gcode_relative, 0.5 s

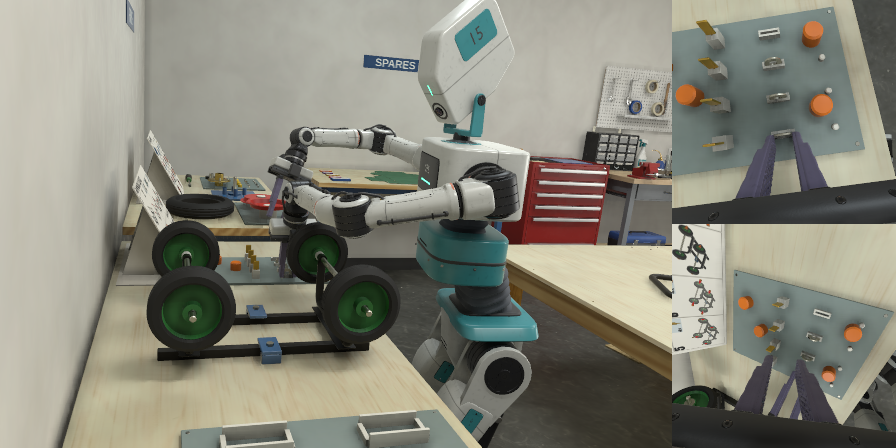R 526 -283 157, 24 38 -89, -91 -23 -35, 34. L 482 -151 22, 6 -30 -95, -98 -20 1, 26. Base. Camera 494 1461 533, -8 -97 -22, -99 7 8

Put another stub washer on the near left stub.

T2 G91 G1 X1.5 Y1.9 Z34.7 A0.0 B0.0 C0.0 S0.0
